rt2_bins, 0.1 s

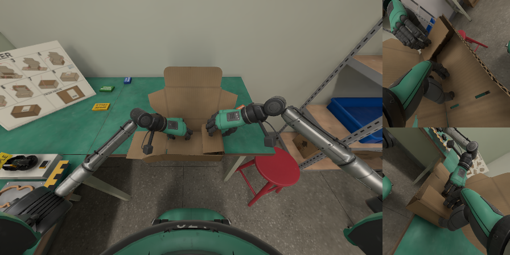R 422 -109 885, 20 12 -97, 4 99 13, 37, tips 15 21 124, 21 73 125, 4 73 126, -12 73 122, -28 75 109. L 449 51 819, 29 -2 -96, -5 100 -4, 43, tips 15 -18 125, 24 -76 125, 6 -76 125, -10 -40 66, -21 -39 60. Base. Head 0 46. Camera 122 -1 1309, 62 0 -79, 0 -100 0

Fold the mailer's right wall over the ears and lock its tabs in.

0 128 128 126 126 128 128 158 128 128 128 128 128 128 128 128 128 128 128 128 128 128 128 128 128 128 128 128 128 180 128 128 128 128 128 128 128 128 128 128 128 128 128 128 128 128 128 128 128 128
